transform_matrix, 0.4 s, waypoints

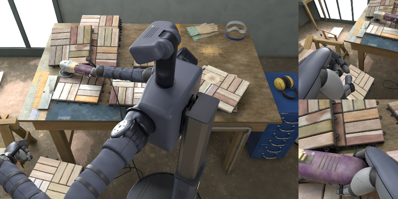R 724 -329 68, 64 17 -75, 11 -99 -13, 37, tips 15 13 127, 20 73 125, 4 58 126, -12 58 122, -28 60 109. L 473 382 321, -16 -44 -88, -94 34 0, 0, tips 18 -37 106, 19 -56 108, 6 -44 74, -10 -40 66, -21 -39 60. Base. Camera -261 698 1380, 32 -58 -75, -88 -48 1
right matrix: 0.763 0.115 0.636 0.724 0.006 -0.985 0.171 -0.329 0.646 -0.127 -0.752 0.068; gripper: 0.037; thumb: 0.015 0.013 0.127; index: 0.020 0.073 0.125; middle: 0.004 0.058 0.126; ring: -0.012 0.058 0.122; little: -0.028 0.060 0.109
left matrix: -0.301 -0.940 -0.160 0.473 -0.828 0.341 -0.445 0.382 0.473 -0.001 -0.881 0.321; gripper: 0.000; thumb: 0.018 -0.037 0.106; index: 0.019 -0.056 0.108; middle: 0.006 -0.044 0.074; ring: -0.010 -0.040 0.066; little: -0.021 -0.039 0.060
base: 0.000 0.000 0.000

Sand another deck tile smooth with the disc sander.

right matrix: 0.752 0.061 0.657 0.648 -0.039 -0.990 0.137 -0.358 0.658 -0.128 -0.742 0.072; gripper: 0.022; thumb: 0.016 0.034 0.126; index: 0.020 0.053 0.120; middle: 0.004 0.047 0.121; little: -0.028 0.061 0.109
left matrix: -0.302 -0.940 -0.158 0.471 -0.829 0.341 -0.443 0.380 0.471 -0.003 -0.882 0.323; thumb: 0.018 -0.037 0.107; index: 0.019 -0.056 0.107; middle: 0.006 -0.044 0.075
